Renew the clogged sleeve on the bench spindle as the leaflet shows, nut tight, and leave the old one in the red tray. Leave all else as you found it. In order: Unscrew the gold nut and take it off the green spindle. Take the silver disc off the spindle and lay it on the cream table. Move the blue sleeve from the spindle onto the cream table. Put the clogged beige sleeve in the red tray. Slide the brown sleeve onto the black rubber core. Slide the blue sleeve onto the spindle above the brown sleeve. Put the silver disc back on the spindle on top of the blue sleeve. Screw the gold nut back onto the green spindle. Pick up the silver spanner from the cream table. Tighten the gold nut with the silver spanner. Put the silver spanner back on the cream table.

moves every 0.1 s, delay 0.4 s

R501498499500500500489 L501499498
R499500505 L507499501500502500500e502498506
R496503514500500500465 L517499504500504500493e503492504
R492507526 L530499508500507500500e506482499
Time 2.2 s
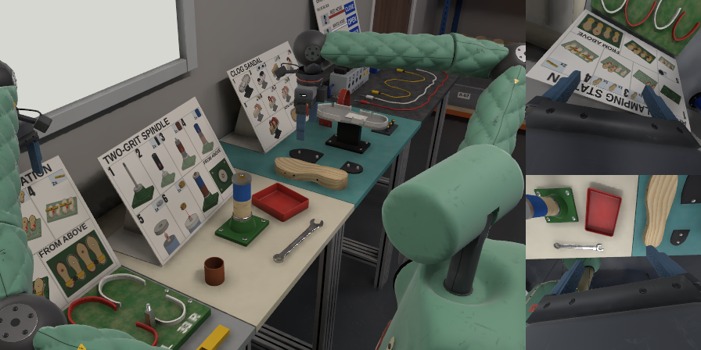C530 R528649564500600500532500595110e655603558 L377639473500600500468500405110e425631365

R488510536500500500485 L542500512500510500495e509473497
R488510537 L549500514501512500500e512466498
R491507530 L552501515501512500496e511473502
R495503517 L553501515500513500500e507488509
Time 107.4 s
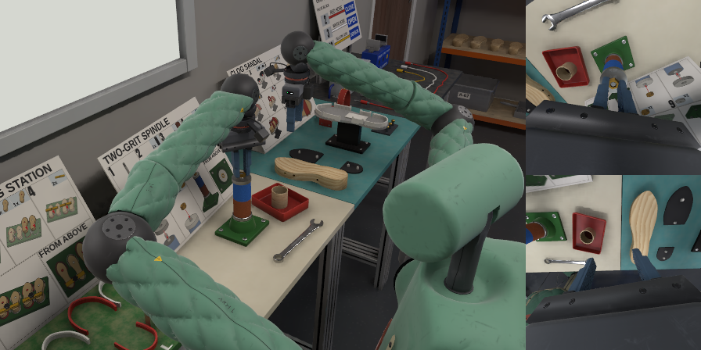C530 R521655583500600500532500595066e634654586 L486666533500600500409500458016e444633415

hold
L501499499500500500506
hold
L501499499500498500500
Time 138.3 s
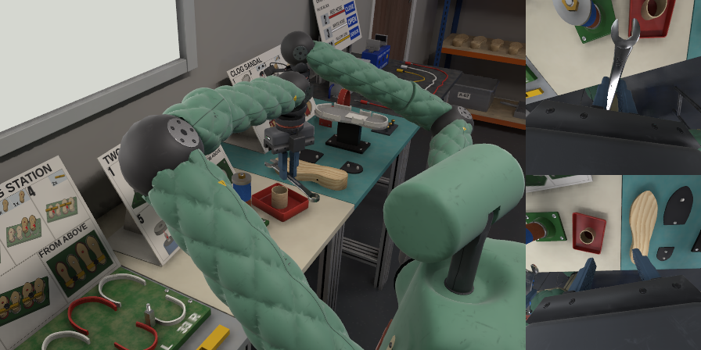C530 R521655583500600500532500595066e634654586 L515661522500600500585500552017e467585406

L495502497500483500500
L497509497500488500500
L499515498500493500500
L500511499
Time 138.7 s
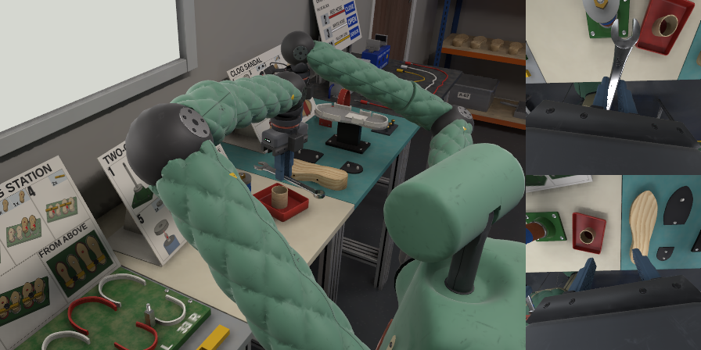C530 R521655583500600500532500595066e634654586 L512661522500600500568500573017e470581404

hold
L500498498501500500500
hold
hold
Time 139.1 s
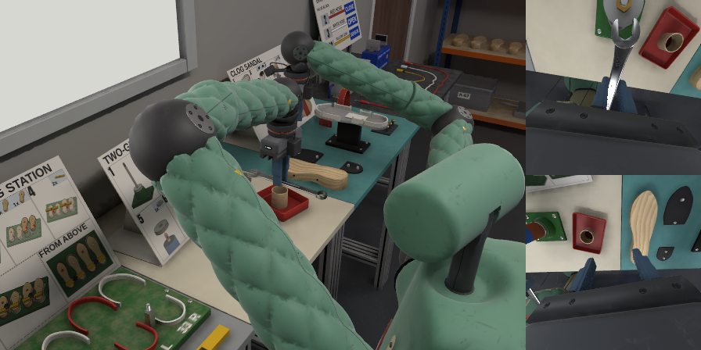C530 R521655583500600500532500595066e634654586 L510665521500600500553500585017e472580404

hold
L497499501
L492501503
L490500503
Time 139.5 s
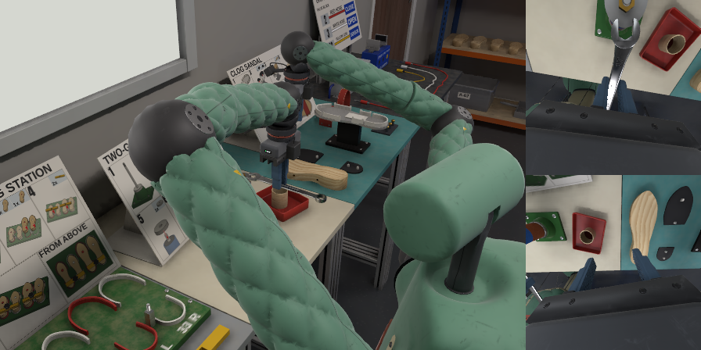C530 R521655583500600500532500595066e634654586 L510666521500600500553500585017e471580403

L490499502
L488498502
L490498502
hold
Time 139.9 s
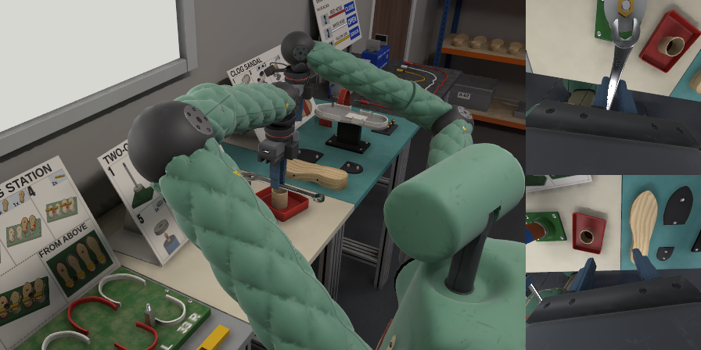C530 R521655583500600500532500595066e634654586 L508667522500600500553500585017e471581404

hold
L500498499
hold
L499498498500501500500
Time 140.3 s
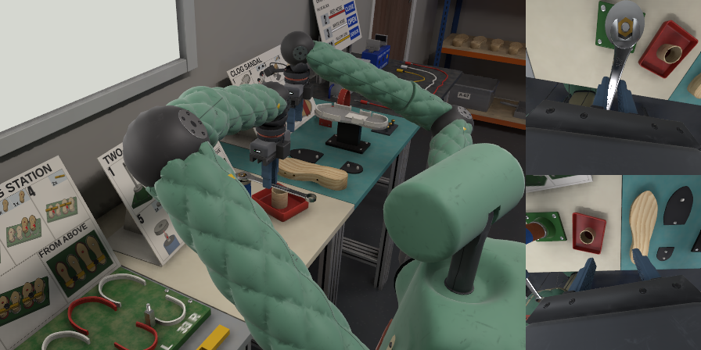C530 R521655583500600500532500595066e634654586 L504667523500600500553500585017e469582404

L498498496500505500500
L496498493500511500500
L494498491500515501500
L492498490500517501500
L491498490500518500500
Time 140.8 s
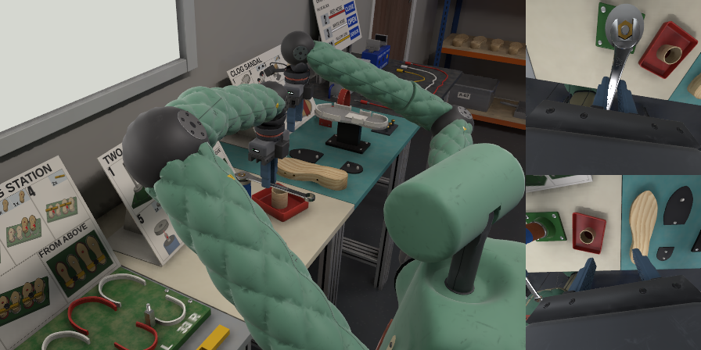C530 R521655583500600500532500595066e634654586 L503667523500600500554500584017e469583404

L490498490500518500500
L489498490500519501500
L488498491500519501500
L488498492500519501500
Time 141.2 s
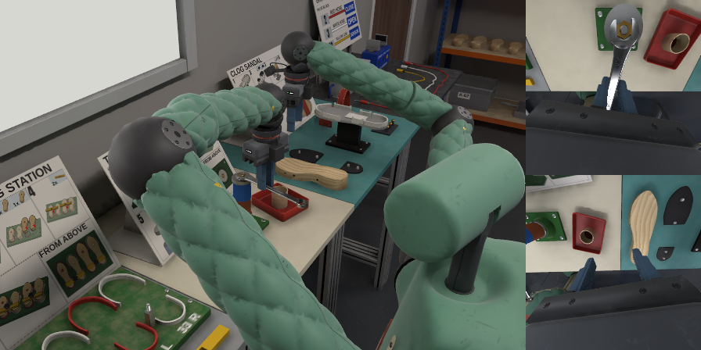C530 R521655583500600500532500595066e634654586 L501667520500600500570500571017e465585401

L487498492500519501500e489513499
L486498493500519500500e490513499
L486498494500519501500e489514500
L485498495500519501500e489515501
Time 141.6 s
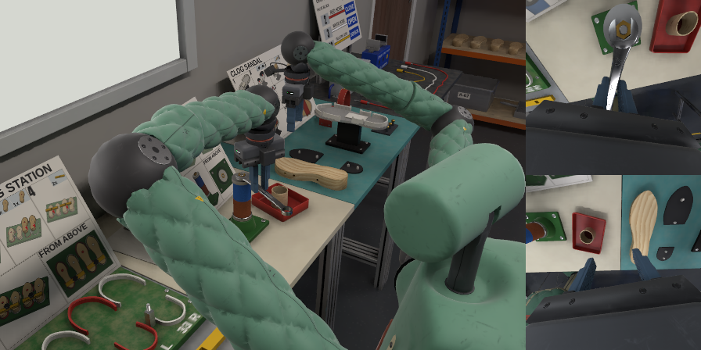C530 R521655583500600500532500595066e634654586 L497667517500600500587500550017e458590398

L485498496500518501500
L485498496500517502500
L486498497501516502500
L487498498501514502500
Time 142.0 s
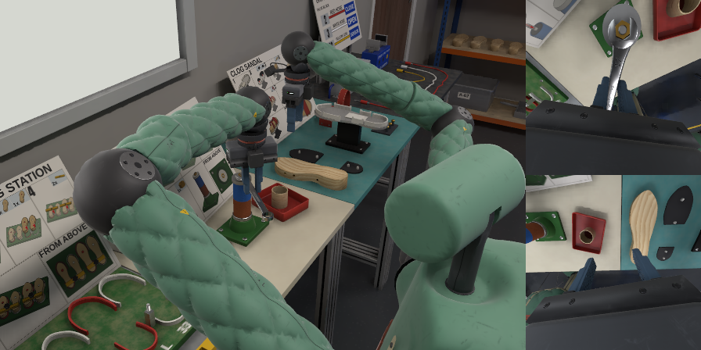C530 R522655583500600500532500595066e634655586 L493667514501600500597499526017e453594395

L487498499500513502500
L487498499500512502500
L488498500500512502500
L487498500501512502500
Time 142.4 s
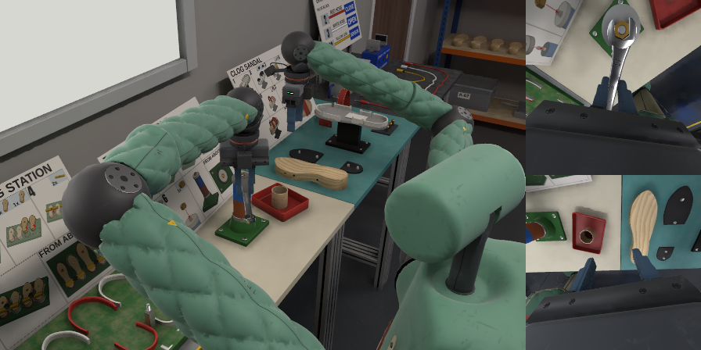C530 R522655583500600500532500595066e634655586 L489667514501600500600499504017e449599393

L488498500501511502500
L490498500501507502500
hold
hold
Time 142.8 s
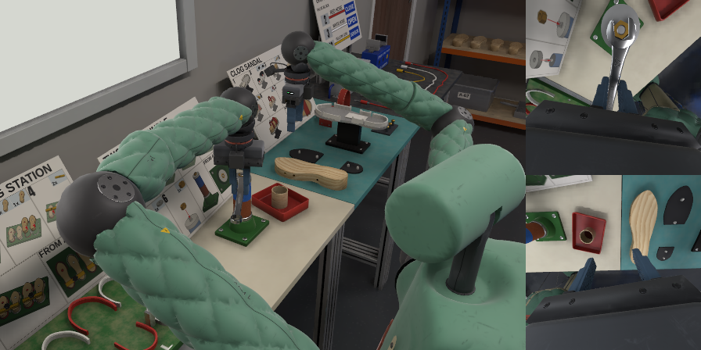C530 R522655583500600500532500595066e634655586 L486667513501600499599499488018e447602393

hold
L497498499500496502500
L501498498500491502500
L505498494501490502500
L507497489501492502500
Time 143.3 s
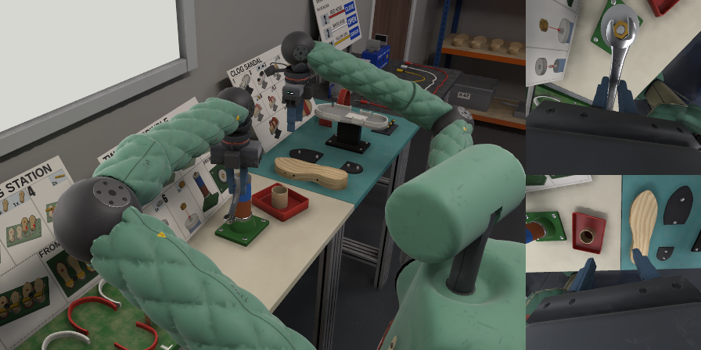C530 R522655583500600500532500595066e634655586 L485667513502600500598498482018e445604393

L507492481500495501500
L509489479500499500500
L520486492500506500500
L532486509500512500500e513498525
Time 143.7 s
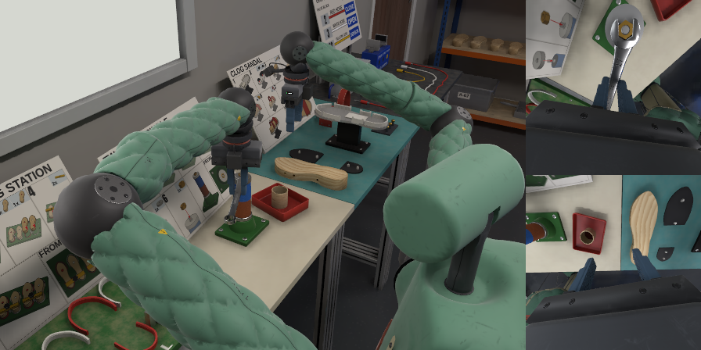C530 R521655583500600500532500595066e634655586 L486667513501600500600499492017e447602392

L541491519499516500500e517501536
L545497521500518500500
L547499520500519500500
L545498519500519500500
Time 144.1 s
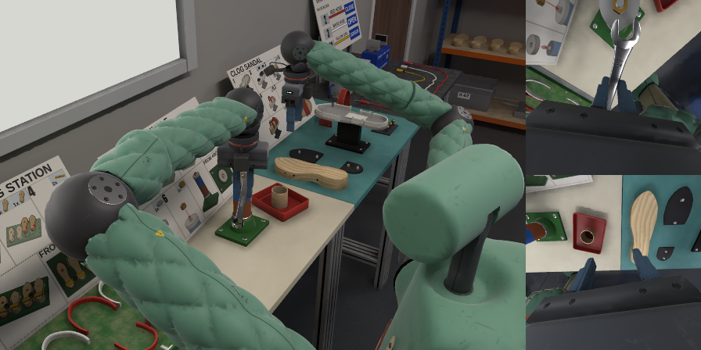C530 R521655583500600500532500595066e634655586 L490664507500600501600500492017e447598388

L546499520500519500500
L543506519501517500500
L530525513501512499500
L513543505
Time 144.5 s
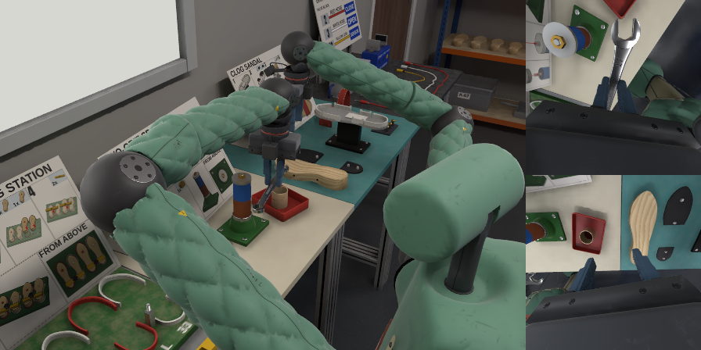C530 R521655584500600500532500595066e634655586 L509662517499600500594500467017e454598402

L503553499500501500500e496525516
L500554498e497524515
L501554498e496526515
L501552499e497526515
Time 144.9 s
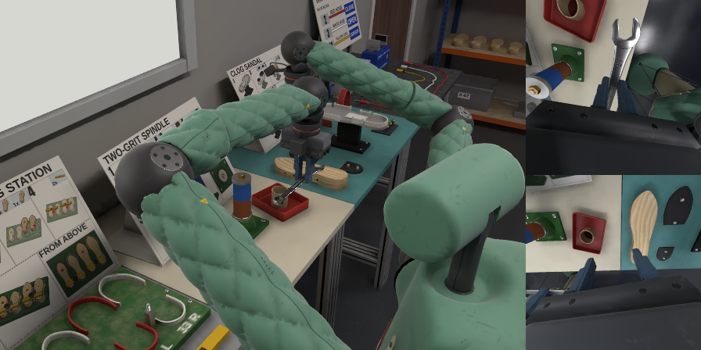C530 R521655583500600500532500595066e634655586 L525665525499600500584501446017e461603416

L501545499e498524514
L500532499e498520511
L500521498e499515508
L501512498e501511507
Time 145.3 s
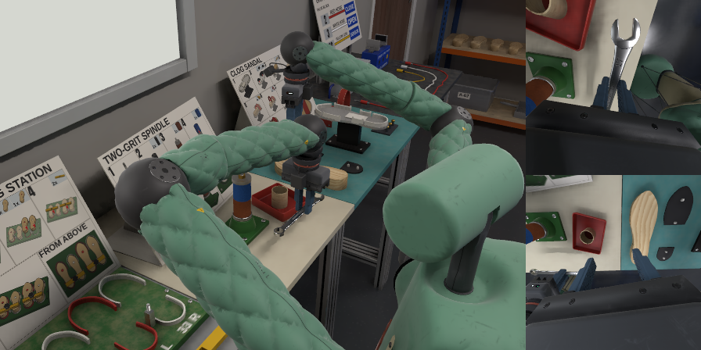C530 R521655583500600500532500595066e634655586 L526691526500600500583500444017e458612421

Le501508506
L501500499
hold
hold
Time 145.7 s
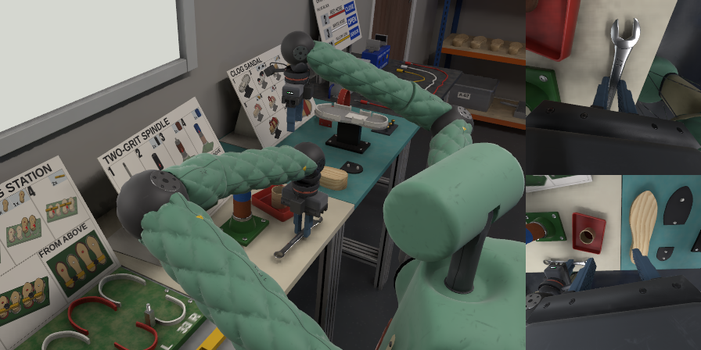C530 R521655583500600500532500595066e634655586 L526707526500600500583500444017e457619424

hold
hold
L500499499500501500523
hold
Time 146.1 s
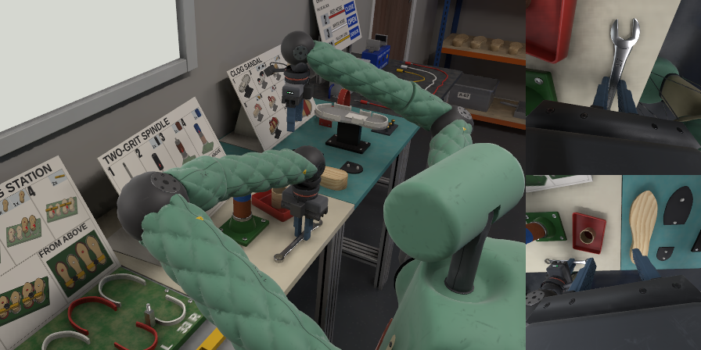C530 R521655583500600500532500595066e634655586 L526708526500600500583500444017e457620425

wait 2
L501498498
hold
L501492499500500500505
L501482499
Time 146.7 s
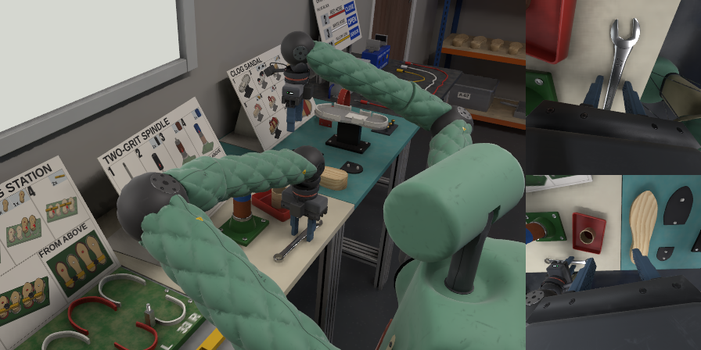C530 R521655583500600500532500595066e634655586 L526709526500600500583500444040e457620425

L500468499501499500510
L500455499
L500447498500500500510
L501444499e508480495
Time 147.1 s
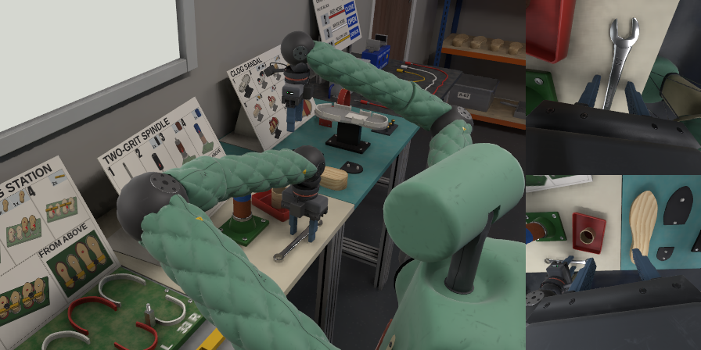C530 R521655583500600500532500595066e634655586 L526708525500600500583500443045e457620425

L501449499500500500505
L501463498
L500476499
L500489499
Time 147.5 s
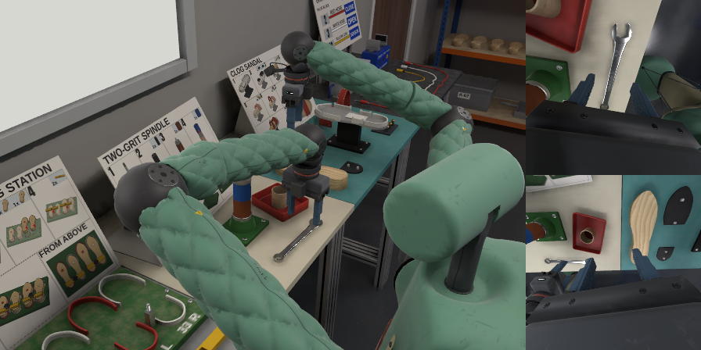C530 R521655583500600500532500595066e634655586 L526691525500600500583500444065e458613421

hold
hold
hold
hold
